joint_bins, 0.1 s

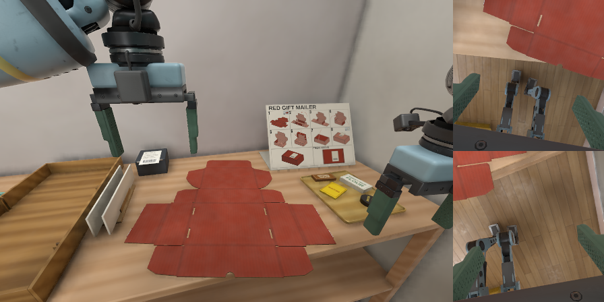R joints 19 130 31 119 131 -82 42, 392 -308 1065, 0 0 -100, 0 -100 0, 110. L joints 148 17 -77 77 -68 115 -113, 494 80 1162, 0 0 -100, 0 -100 0, 110. Torso joints 348. Base. Head -6 26. Camera 225 -9 1280, 89 -9 -44, -10 -100 0

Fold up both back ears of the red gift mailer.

128 128 128 128 128 128 128 255 128 128 128 128 128 128 128 255 128 136 116 131 128 128
